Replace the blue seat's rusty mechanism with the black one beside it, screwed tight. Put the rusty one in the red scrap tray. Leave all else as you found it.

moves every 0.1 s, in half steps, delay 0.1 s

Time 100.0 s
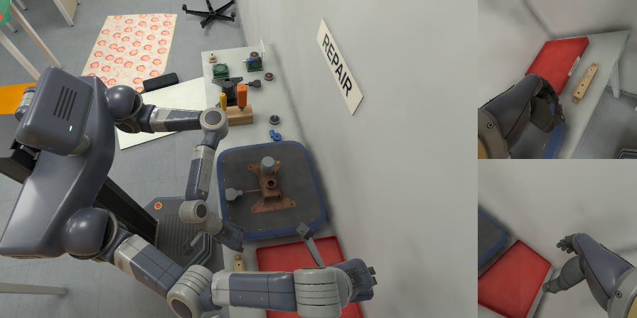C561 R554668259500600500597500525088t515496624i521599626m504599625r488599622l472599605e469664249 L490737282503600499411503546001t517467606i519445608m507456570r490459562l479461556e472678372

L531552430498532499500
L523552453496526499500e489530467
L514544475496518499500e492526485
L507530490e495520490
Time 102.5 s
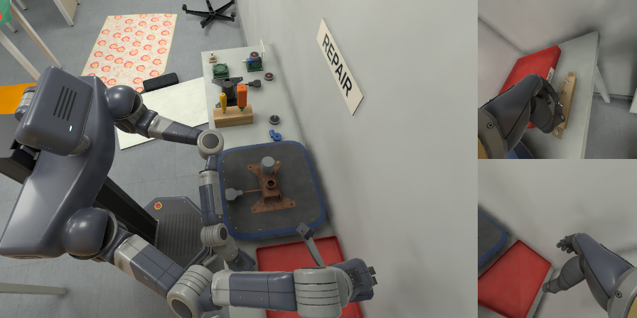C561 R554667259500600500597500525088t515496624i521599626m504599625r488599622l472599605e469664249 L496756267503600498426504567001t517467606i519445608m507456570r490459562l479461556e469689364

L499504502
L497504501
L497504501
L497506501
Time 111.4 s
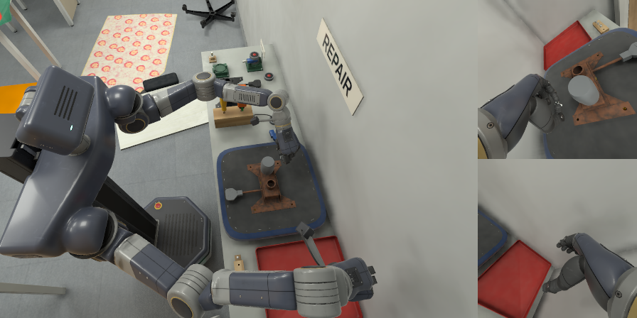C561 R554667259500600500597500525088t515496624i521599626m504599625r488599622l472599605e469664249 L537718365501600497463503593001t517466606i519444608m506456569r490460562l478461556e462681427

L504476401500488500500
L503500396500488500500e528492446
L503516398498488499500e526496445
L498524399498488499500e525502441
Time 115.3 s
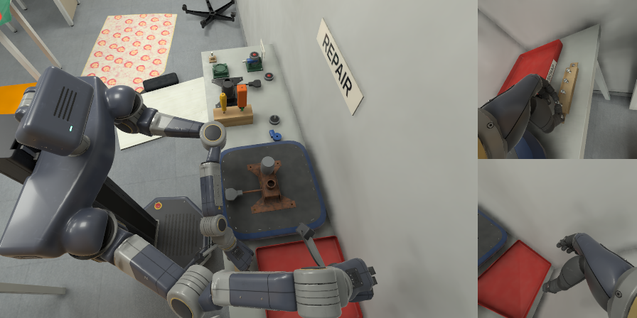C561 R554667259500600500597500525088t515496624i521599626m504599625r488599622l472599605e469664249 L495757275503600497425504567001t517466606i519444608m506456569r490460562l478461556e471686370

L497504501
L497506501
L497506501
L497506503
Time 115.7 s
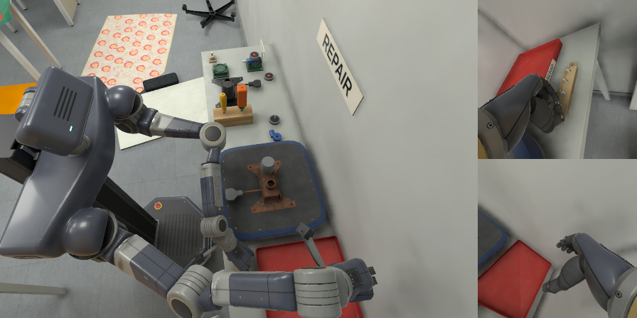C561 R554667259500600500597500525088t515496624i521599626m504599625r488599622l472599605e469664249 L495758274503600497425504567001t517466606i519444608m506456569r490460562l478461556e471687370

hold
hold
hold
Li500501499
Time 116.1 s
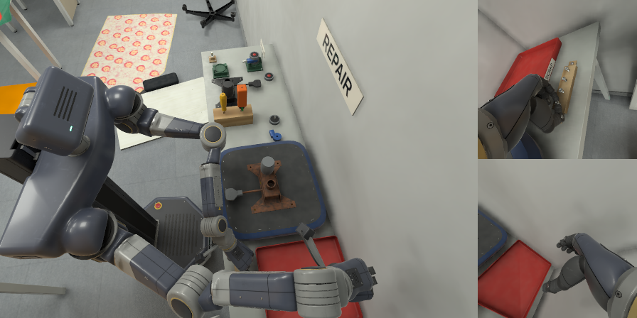C561 R554667259500600500597500525088t515496624i521599626m504599625r488599622l472599605e469664249 L495759275503600497425504567000t517466606i519444608m506456569r490460562l478461556e471687370

Lt500500499i500501500
Lt500502500i500499500
Lt500504501i500497500
Lt500505502i499496500
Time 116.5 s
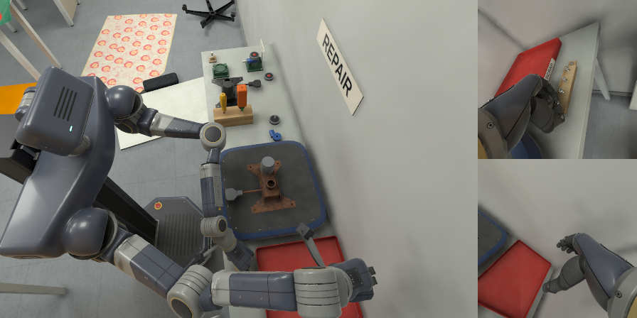C561 R554667259500600500597500525088t515496624i521599626m504599625r488599622l472599605e469664249 L495759275503600497425504567003t517468606i518443608m506456569r490460562l478461556e471687370

Lt500506500i499492499m500500501r500500501l500500501
Lt500502499m500500502r500500502l500500502
Lt500500499m500501503
Lm500500502r500500502l501500502
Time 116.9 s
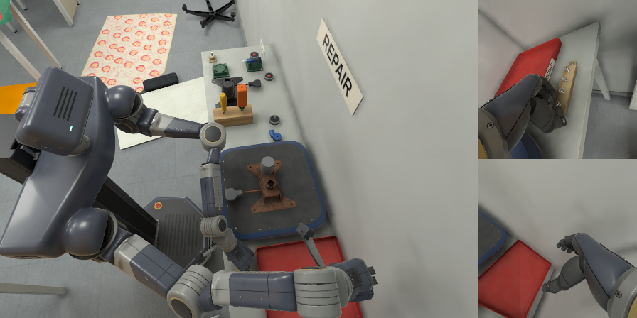C561 R554667259500600500597500525088t515496624i521599626m504599625r488599622l472599605e469664249 L495759275503600497425504567011t517472606i518435608m506457572r490460564l478461558e471687370

Lm500500502r500500502
R494498511 L497490501m500499502
R493498527 L497476501l500500501
R489500547 L499464504
R485502567502500501500 L498456506e505472506
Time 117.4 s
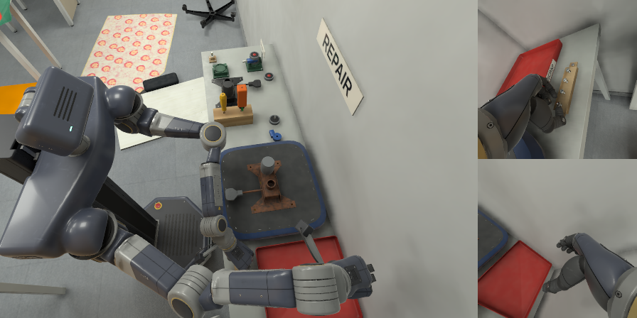C561 R554667263500600500597500525088t515496624i521599626m504599625r488599622l472599605e470666250 L495755275503600497425504567011t517471606i517435608m506456574r490460566l479461559e472685371

R480508582506502502500 L496448513500496500500
R477512591506502502500 L492442527499494502500
R474518595508502502500 L489436547499492502500
R470526593510502501500e507538517 L487436567500490500500e508458561
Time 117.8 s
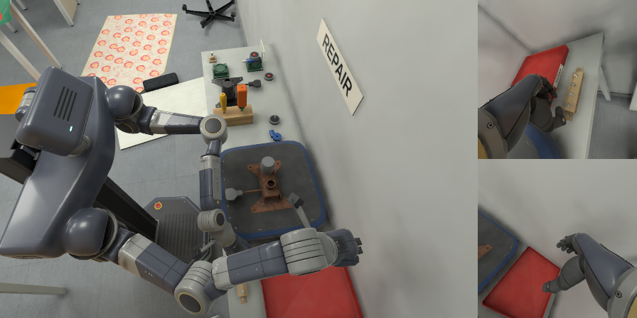C561 R550670281499600504597500524088t515496624i521599626m504599625r488599622l472599605e473673254 L494743279502600497423504564011t517471606i518435608m506456574r490460566l478461560e473678377

R467532590510502501500 L483442581500488500500e504456573
R465538585511502504500 L480450590499488502500e499466582
R463542583513504504500 L481458595499488502500e494470586
R464544581514504502500 L479466598499490502500e487474588
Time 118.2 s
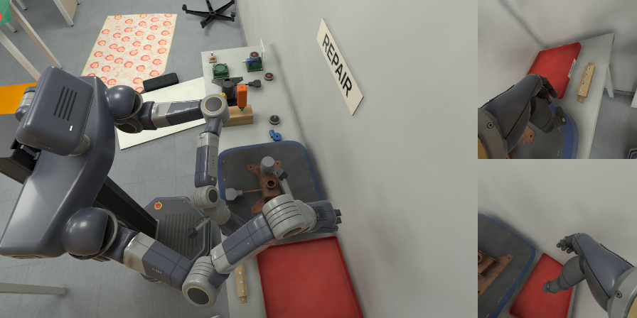C561 R543678300498599512598500521088t515496624i521599626m504599625r488599622l472599605e473684257 L490731297503600496418504557011t517471606i518435608m506456574r490460566l478461560e473669395

R464544581512502502500 L479472600501490503500e480476588
R463542583511502504500 L479478600501490503500e474480590
R462544580511504504500 L479480600499490502500e465486596
R462546580512504502500 L480482603499490502500e456486593
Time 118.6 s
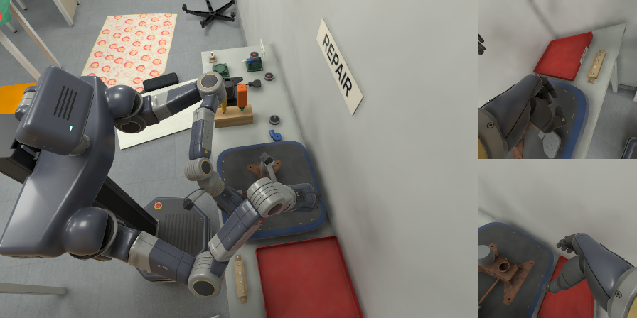C561 R535688319497598521598499519088t515496624i521599626m504599625r488599622l472599605e473695263 L486726319502600496414504550011t517471606i518435608m506456574r490460566l478461560e467665416

R465550577512502502500 L480484603502490501500e448486597
R469556572511502504500 L479486600502492501500e438488596
R474560563511502504500 L481484599499492502500e424490593
R480558548510502501500 L483484601499490502500e410490591
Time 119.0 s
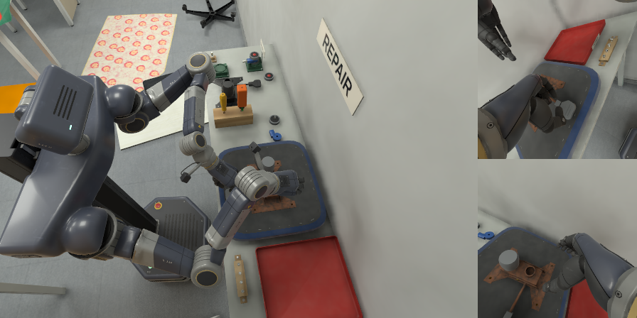C561 R528700336495595530599500516088t515496624i521599626m504599625r488599622l472599605e470706269 L482722342502600496410504544011t517471606i518435608m506456574r490460566l478461560e453662437

R488550532506502502500 L484486602499490502500e401514586
R495536517 L485486600499492502500e395540580
R497520510 L488484599500492500500
R497508503 L488484599502490501500
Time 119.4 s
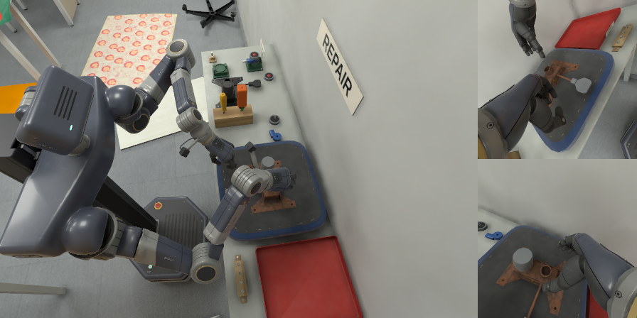C561 R526710343494594534599500515088t515496624i521599626m504599625r488599622l472599605e468711271 L479719364502600495407503538011t517471606i518435608m506456574r490460566l478461560e429667455

L487486601501490503500
L489486601499490502500e374512527
L493484601500490500500e382512515
L493484601500490500500e396520503
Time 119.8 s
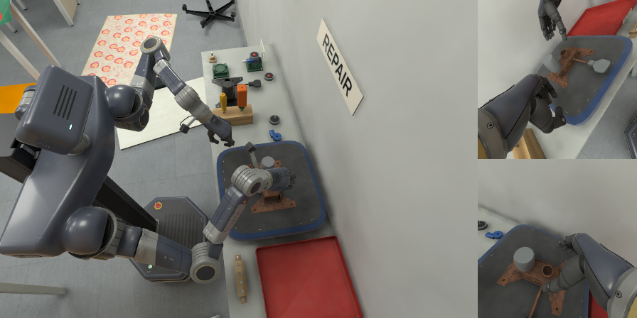C561 R526710343494594534599500515088t515496624i521599626m504599625r488599622l472599605e468712271 L477715387501600495405503530011t517471606i518435608m506456574r490460566l478461560e400670462

L493484601499490502500e409520496
L495484601501490503500e422518494
L495486601502490501500e438516489
L498484600500492500500e452516491
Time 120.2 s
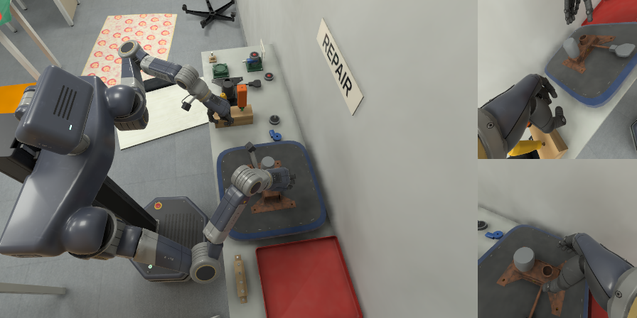C561 R526710343494594534599500515088t515496624i521599626m504599625r488599622l472599605e468712271 L476712410501600494403502523011t517471606i518435608m506456574r490460566l478461560e382674460

L498484600499492502500e467514492
L500484601501490503500e477508495
L500484601500490500500e483504495
L502484599500490500500
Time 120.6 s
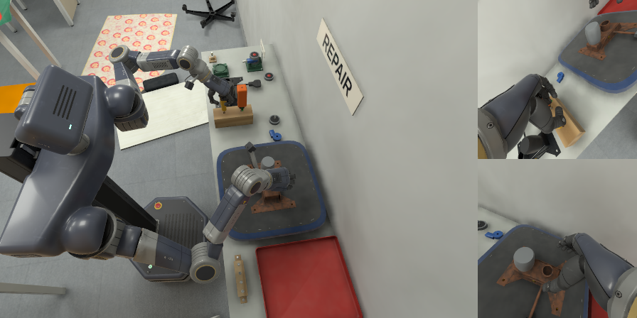C561 R526711343494594534599500515088t515496624i521599626m504599625r488599622l472599605e468712271 L476709433501600494401502516011t517471606i518435608m506456574r490460566l478461560e375677458

L502486599502490501500
L502488599502492501500e510500503
L502492601500490500500e511496504
L502494601499488502500e517498505
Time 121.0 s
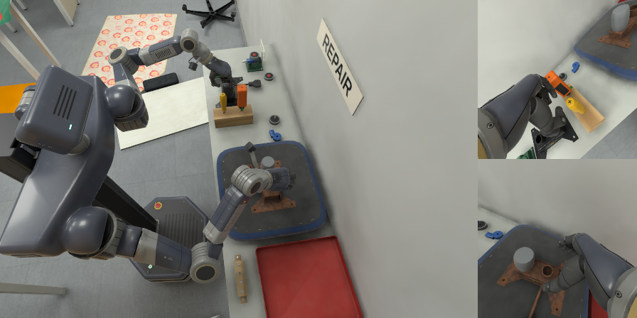C561 R526711343494594534599500515088t515496624i521599626m504599625r488599622l472599605e468712271 L476706456501600494400502509011t517471606i518435608m506456574r490460566l478461560e376678458

L502500599499488502500e521498507
L502508599500488500500e527502507
L503518597502488501500e531506508
L503534589502486501500e531508508
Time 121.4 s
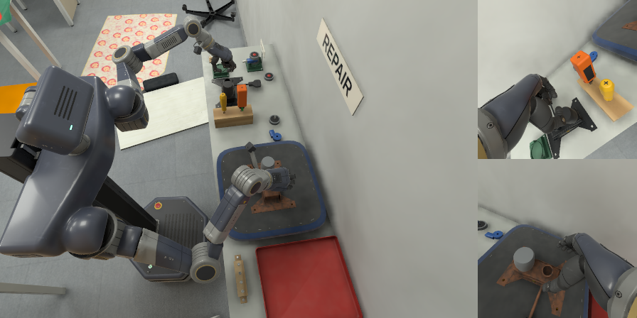C561 R526710343495594534599500515088t515496624i521599626m504599625r488599622l472599605e467711270 L477707479501600492400501500011t517471606i518435608m506456574r490460566l478461560e382678460

L502546572502488501500
R499496497 L500548546502490501500
L500546521
L498536506501496498500
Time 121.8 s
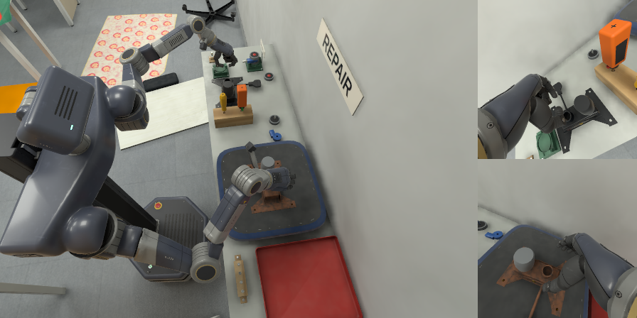C561 R526710343494594534599500515088t515496624i521599626m504599625r488599622l472599605e468712271 L478718493500600492400500491011t517471606i518435608m506456574r490460566l478461560e385683460

L498524499
L499510497
hold
hold
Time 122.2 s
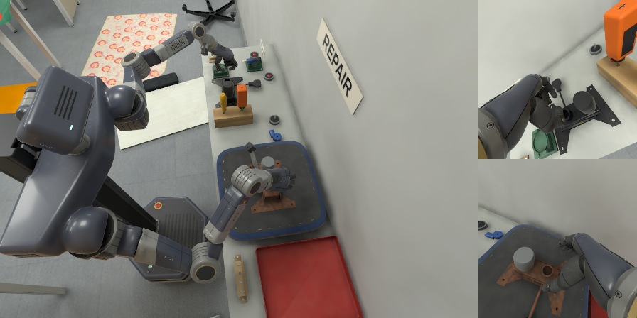C561 R526710343494594534599500515088t515496624i521599626m504599625r488599622l472599605e468712270 L478723494501600492400500490011t517471606i518435608m506456574r490460566l478461560e385685460

hold
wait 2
R499498497 L497496495
hold
R499498497
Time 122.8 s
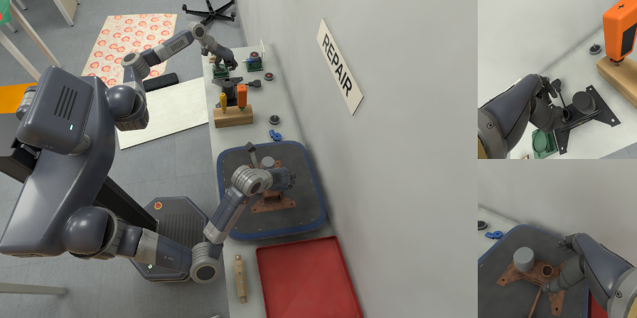C561 R526710343494594534599500515088t515496624i521599626m504599625r488599622l472599605e468712271 L478723493501600492400500490011t517471606i518435608m506456574r490460566l478461560e385685460

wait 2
Lt500501501i500499502m500500501
Lt501507509i499491511m500500511r500500503l501501501
Lt501521517i500476517m499491532r499499525l502503513
Lt500530517i502467515m498462548r497474551l499491538
Lt499530509i504473506m498440539r497447552l494460547
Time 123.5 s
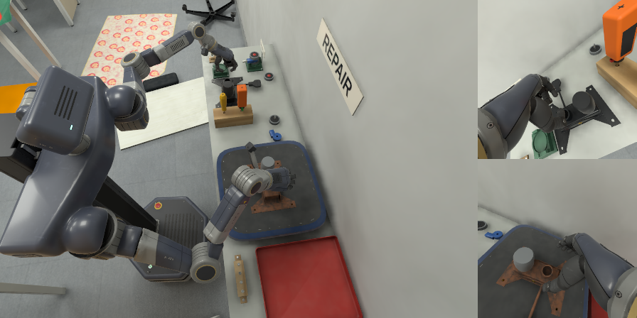C561 R526710343494594534599500515088t515496624i521599626m504599625r488599622l472599605e468712271 L478723493501600492400500490032t518484619i517418623m505454595r490462580l480464567e385685460

Lt498521501i502487500m499446520r498435531l491434529
Lt498512498i502494498r500460508
Lm500489499r501480498l498472495
Lt499503499r500493498l501491496
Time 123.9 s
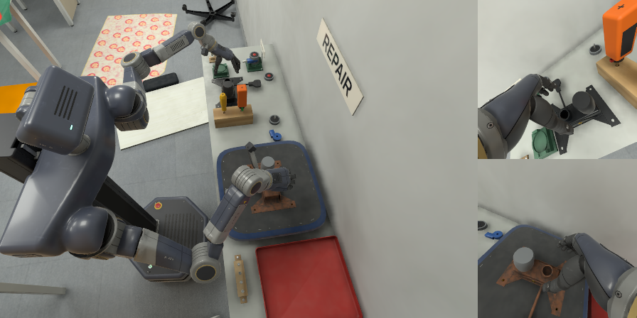C561 R526710343494594534599500515088t515496624i521599626m504599625r488599622l472599605e468712271 L478723493501600492400500490096t516510624i520399626m504395626r487399623l471401605e385685460

Ll501496498
R498504499
R496516505 Lr500499500
R496532511501500498500
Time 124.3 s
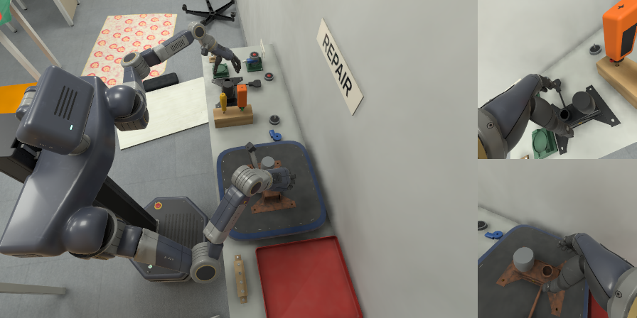C561 R526711343494594534599500515088t515496624i521599626m504599625r488599622l472599605e467713271 L478723493501600492400500490096t516512623i520398625m504393625r487394621l472396602e385685460

R495546517
R494556519
R495554517
R495550515
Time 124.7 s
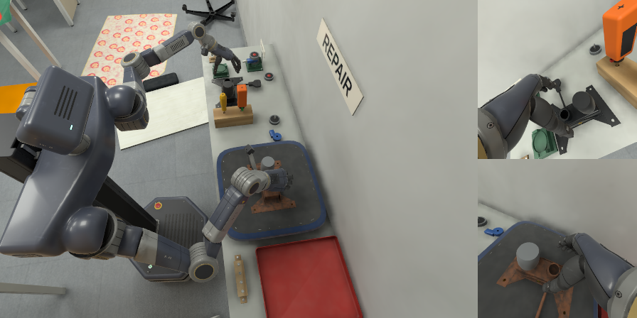C561 R525722347495594534599500515088t515496624i521599626m504599625r488599622l472599605e464719272 L478723493501600492400500490096t516512623i520398625m504393625r487393622l472396602e385685460

R495550517
R495548517
R496544513e487514502
R496538511e487510500
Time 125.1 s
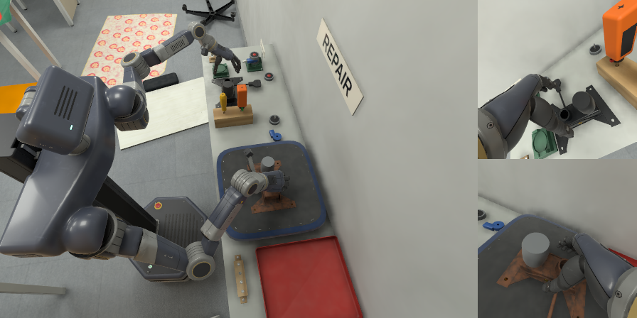C561 R524733352495594534599500515088t515496624i521599626m504599625r488599622l472599605e460724273 L478723493501600492400500490096t515512623i520398625m504393625r487393622l472396602e385685460

R498530508
R496522507
hold
hold
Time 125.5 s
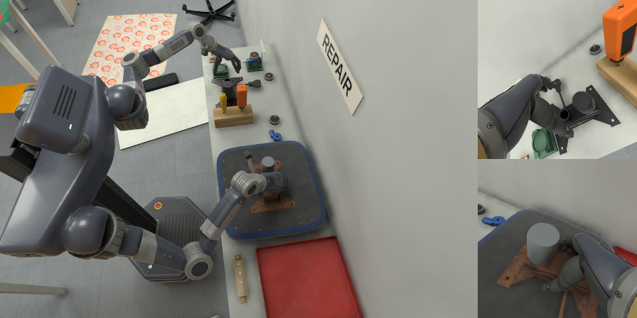C561 R524740354495594534599500515088t515496624i521599626m504599625r488599622l472599605e458726274 L478723493501600492400500490096t515512623i520397625m504393625r487393622l472396602e385685460

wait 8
Rt500503500i500499500m500498500r500499500
Rt500506500i500496500m500495500r500495500l500498501
Ri500496500m500495500
Rt500506500i500496500m500495500r500495500
